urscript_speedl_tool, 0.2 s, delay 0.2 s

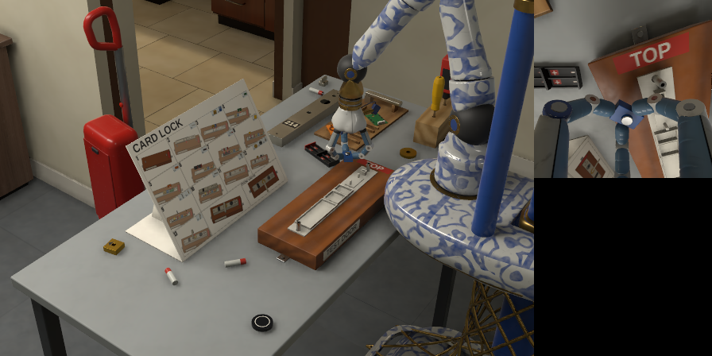R 216 1073 1676, 1 100 -5, 9 -5 -100, 25, tips 0 -19 132, 19 10 132, -18 9 133. Base. Camera 1151, 0 56 83, 100 0 0

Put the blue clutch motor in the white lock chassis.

speedl(in_tool([-0.059, 0.105, -0.002, -0.02, 0.06, -1.05]), a=5)
rq_move(238)
set_thumb([0.000, 0.000, 0.000])
set_index([0.000, 0.000, 0.000])
set_middle([0.000, 0.000, 0.000])
set_base([0.000, 0.000, 0.00])
